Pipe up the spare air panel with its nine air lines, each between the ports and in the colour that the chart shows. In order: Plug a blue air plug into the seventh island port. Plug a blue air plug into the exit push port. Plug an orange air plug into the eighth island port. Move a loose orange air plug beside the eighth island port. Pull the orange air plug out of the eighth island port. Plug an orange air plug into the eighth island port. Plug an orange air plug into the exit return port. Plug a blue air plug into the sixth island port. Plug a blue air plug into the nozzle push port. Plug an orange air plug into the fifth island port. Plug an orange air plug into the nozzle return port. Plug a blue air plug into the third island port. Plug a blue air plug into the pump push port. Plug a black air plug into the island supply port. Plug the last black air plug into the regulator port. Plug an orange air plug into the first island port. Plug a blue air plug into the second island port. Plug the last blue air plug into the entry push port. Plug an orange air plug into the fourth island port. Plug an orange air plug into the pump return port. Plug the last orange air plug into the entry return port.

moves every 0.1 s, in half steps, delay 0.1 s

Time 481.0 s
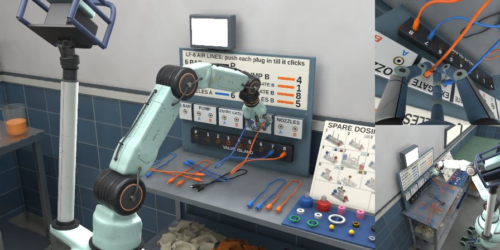C519 R567647681525584549411500546008t500478646i506502647m493503648e490579593

R498496504t500509496i485493490m516491490
R501498506t500523487i469484473m532482472
R503500508t500525486i467483470m534482469
R505500508t500519490i471487476m529485475
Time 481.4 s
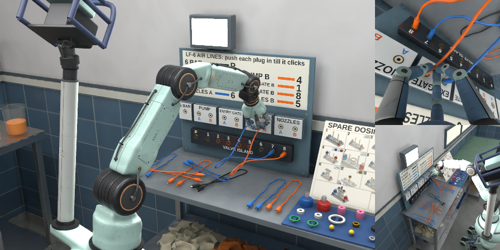C519 R567647682525584548411500546002t500483644i505499646m495501647e490579593

R505502510t500519490i470487476
R507502511t500519489i469486474m530484473
R507502513t500520488i468486473m530483472
R508502515i467485472m531483471
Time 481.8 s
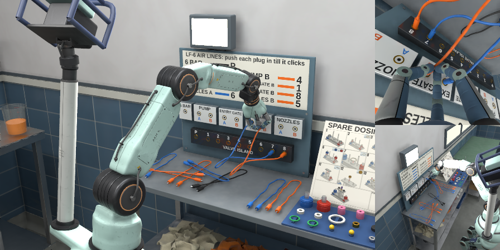C519 R567647682525584548411500546001t500484644i506499646m496502646e490580593

R508502517t500521487i466485470m531482470
R508502521t500522487i466485469m532482469
Ri465485468m532482468
Rt500523486i464484467m532481467
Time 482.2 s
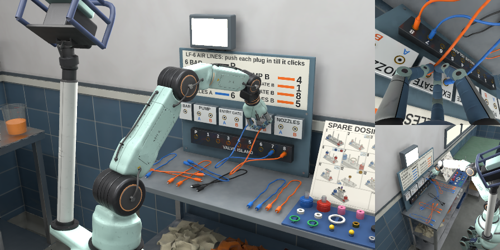C519 R568647682525584548411500546001t500484644i506499646m497502646e491581594

R503502514t500524486i463484466m533481466
R501502508t500525485i463484465m533480465
R498502504t500525484i462483463m534480463
R496500502t500526483i462483462m535480462
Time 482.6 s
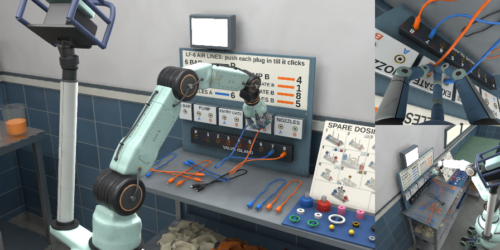C519 R568647682525584548411500546001t500484644i506498646m497502646e491580594

R496502502t500527483i461483461m535479461
Ri461483460m536479460
R498502502t500528481i460482458m536479458
Ri460482457m537479457
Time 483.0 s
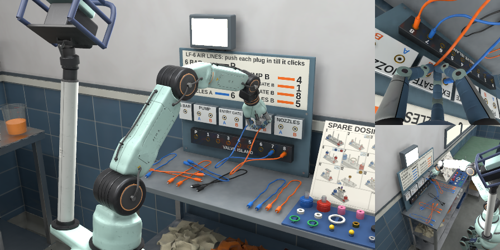C519 R567646682525584548411500546001t500484644i506498646m497502646e490579593

Rt500529480i459482456m537478456
Rt500530480i459482455m538478455
Rt500530479i458482454m538478454
Rt500531478i458481452m538477452
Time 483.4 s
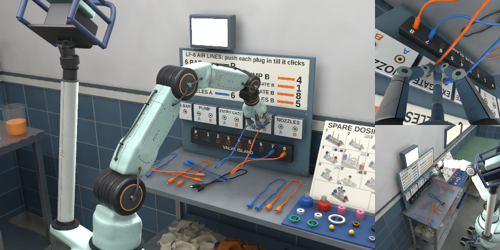C519 R567646682525584548411500546001t500484644i506498646m498502646e490579593

Rm539477452
R501502508
R501504510
R503504512
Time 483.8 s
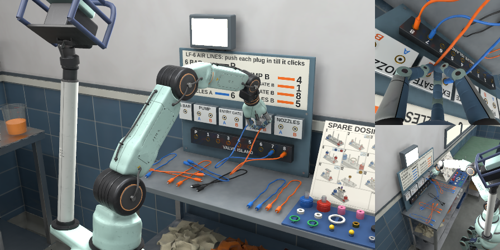C519 R567646682525584548411500546001t500484644i506497646m498502646e490579593

R503504514
R504502516
R504502518
R504502520
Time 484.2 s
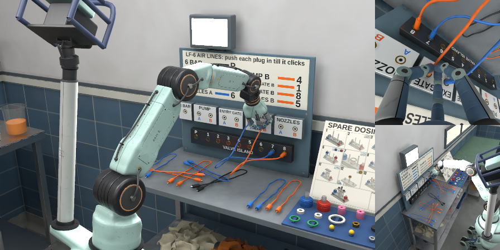C519 R568647682525584548412500547001t500484644i507496646m499501645e491580594

R504504522m537478453
R507504525
R507504527
R507504527
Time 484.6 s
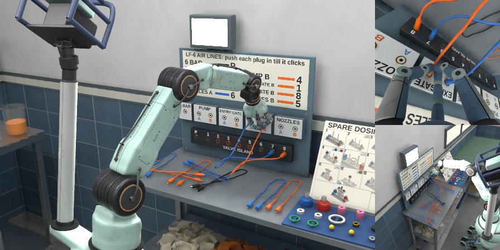C519 R568647682525584547412500547001t500483644i507496646m501501645e491581594

R507506529
R507506529m534478456
R505506528
R496508521t500533477m532479458
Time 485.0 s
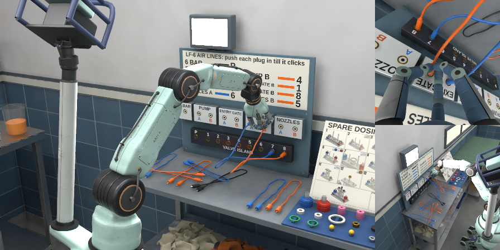C519 R569646682526584547412500548006t500482644i509493645m504500643e492582595

R489506513i455486452
R487502507
R488504505
R492504505
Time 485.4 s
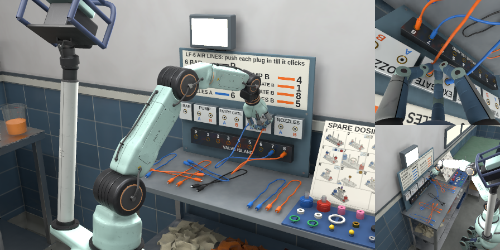C519 R568646682526584548412500547005t500482644i508494646m504501643e490579593

hold
Rt500522485i454489454m526479463
Rt500509495i465500469m512478477
Rt500482515i502521512m476498517
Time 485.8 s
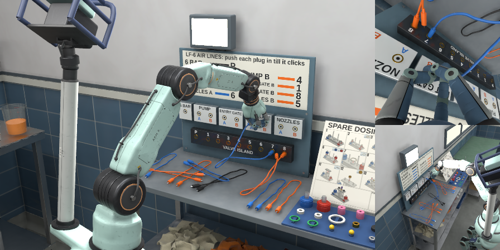C519 R567647683525584548411500546016t500504632i498479634m524502630e490579593

Rt500484514i505522511m473499516
Rt500488513i501520505
Rt500494508
Ri493512500
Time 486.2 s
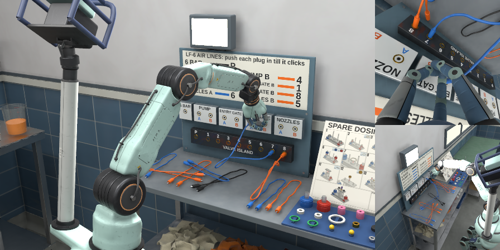C519 R567647682525584549411500546002t500498642i511490647m510505642e490579593

Rm488496504
Rt500499500i494509498m488495502
Rt500486502i494509498m485496504
Rt500484500
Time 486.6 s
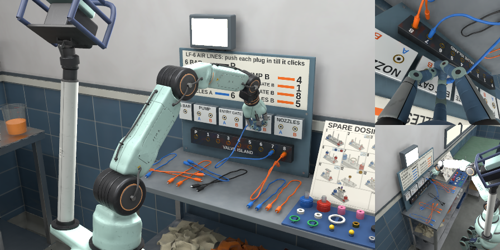C519 R567647682525584549411500546000t500500644i512494647m507508642e490579593

Rt500481502
Rt500478502
Rt500482502
hold
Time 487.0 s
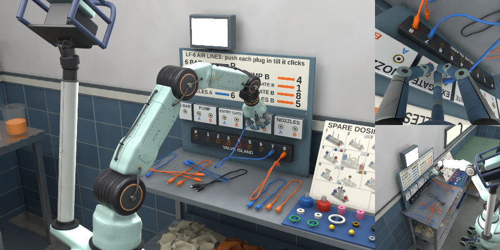C519 R567647682525584549411500546010t500476646i507503646m493504647e490579593

hold
hold
hold
R495488492
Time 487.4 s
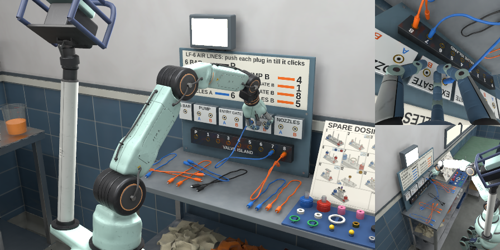C519 R567647682525584549411500546016t500468646i507503646m492504647e490579593

R486474479
R471464455500502500500
R463468431500504500500
R476494424502506500500
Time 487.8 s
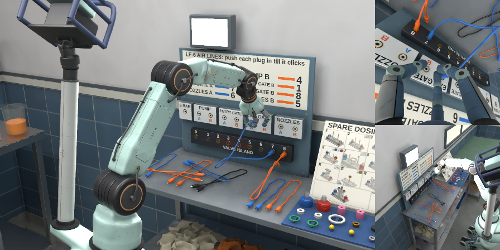C519 R562641673526584548412500547016t500468646i507503646m492504647e483572586

R503528433502506500500
R539558464500506500500
R564578493500506500500
R576586512502508498500
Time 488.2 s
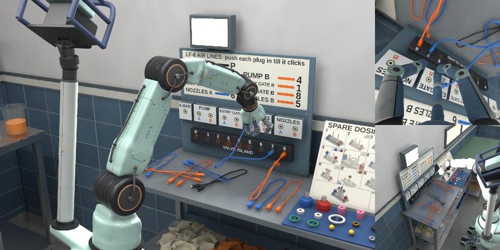C519 R568651665528583548414500551016t500468646i507503646m492504647e486572584

R574584519502508498500
R569578523502506498500
R559568526
R539548524
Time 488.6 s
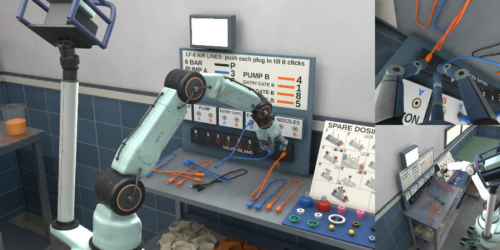C519 R581666668531582548416500554016t500468646i507503646m492504647e496582590

R520526520
R507510511
hold
hold
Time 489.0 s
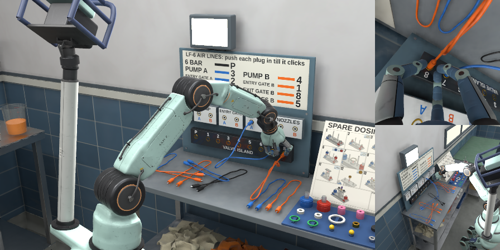C519 R586671672531582548416500554016t500468646i507503646m492504647e502589594

R503506506500502500500
R505512512
R507516513
R507514509
R504508504502500500500
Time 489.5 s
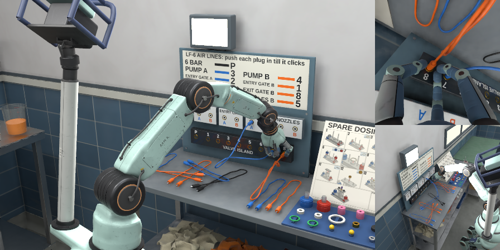C519 R587674674532582548417500555016t500468646i507503646m492504647e503592596

R504504502
R502504500
hold
R500500500
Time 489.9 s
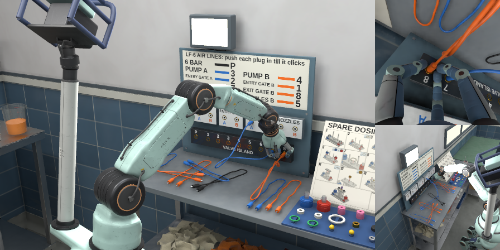C519 R588675674532582548417500555016t500468646i507503646m492504647e504592596

hold
Rt500505500i497499501m504498500
hold
hold
Rt500505500
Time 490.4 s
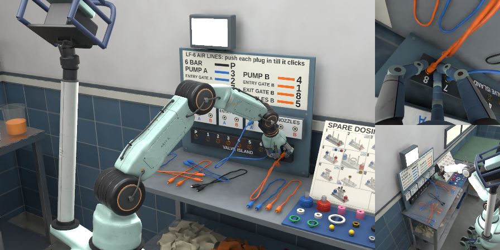C519 R588675674532582548417500555012t500472646i506502648m493504648e504592596

R502500500
Rt500505500
Rt500513495i480490486m520489486
R500500500t500526485i465481467m535480467
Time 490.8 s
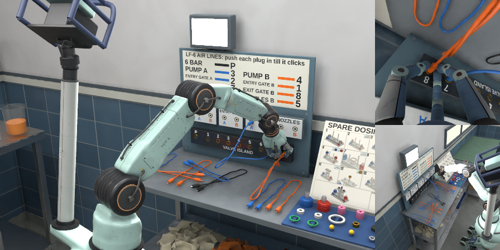C519 R588675674532582548417500555010t500476647i506503648m493503648e504592596

Rt500536476i457476448m542476449
Rt500534477i458477449
Ri457477449m542478450
hold
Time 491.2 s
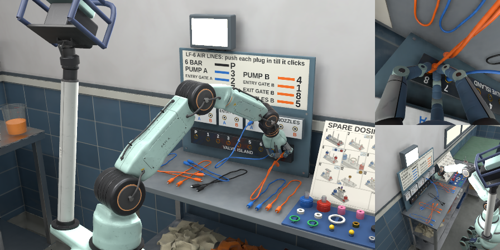C519 R588675674532582548417500555004t500479645i505502647m495501646e504593596

hold
Rt500532479i458476449
R498500498
R498500496
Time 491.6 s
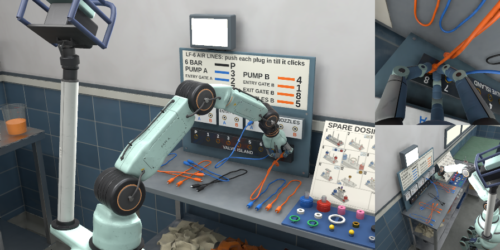C519 R588675674532582548416500555004t500479644i505502647m495501647e504592596

R495500494
R495498492
R493498491
R491498489
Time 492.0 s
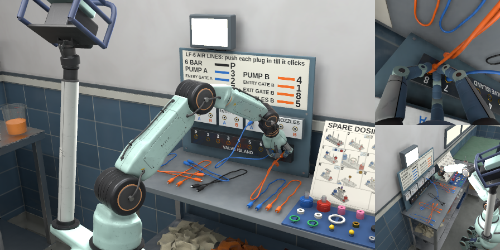C519 R588675674532581549416500555004t500479644i504502647m495501647e504592596

R491498487
R490496485
R490496485
R490496485
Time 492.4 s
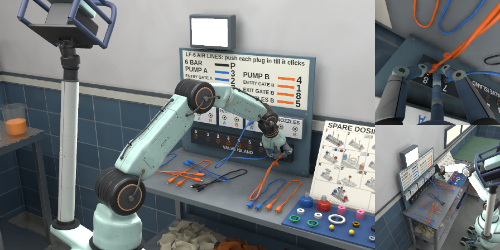C519 R587675673531582549416500555004t500479644i504502647m495501647e503591595

R495496490
R497502494t500528484i461478458m538479459
R495502492t500523488i466481467m534482468
R493500493
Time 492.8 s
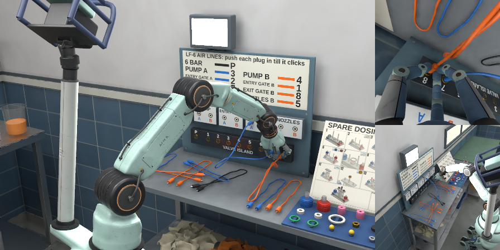C519 R585675670532582548417500555004t500479644i505502647m495501647e502589594

R493498493
R495500490
R497502492
hold
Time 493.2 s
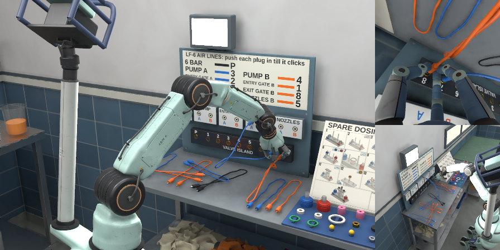C519 R584675669532582548417500555004t500479645i505502647m495501647e501587593

hold
hold
hold
hold
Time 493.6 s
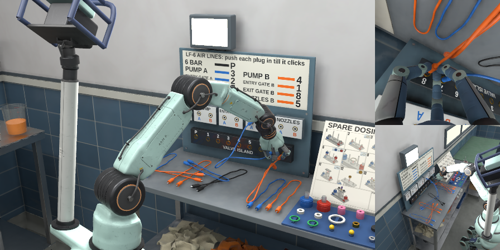C519 R584675669532582548417500555004t500479645i505502647m495501647e501587593

hold
R491486489500502498500
R481468474502506498500
R467442457508512495500
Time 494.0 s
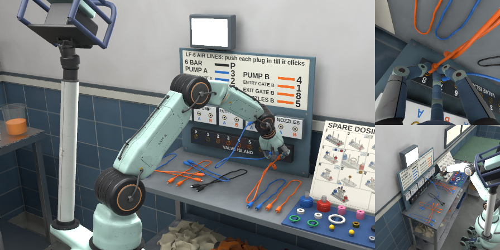C519 R583673667533581548417500556004t500479645i505502647m495501647e500586592

R458426448511520491500
R454418444513528489500t500525486i464480464m535481465
R455422450511530489500t500528483i461478458m538480459
R464434461509528491500t500531480i459477452m541478453
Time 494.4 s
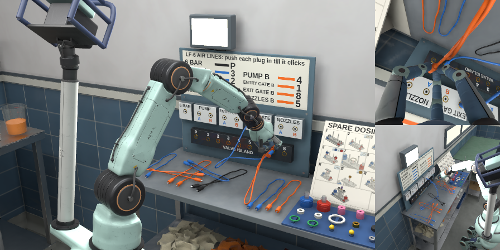C519 R574657656547574548428500569004t500479645i505502647m495501647e486572583

R473450475507522493500t500533479i458476449m542478450
R480464484506518495500t500531481i459477453m540478454
R483470488504516496500t500525485i463479462m536481463
R485472489504518496500t500523488i466481467m534482468
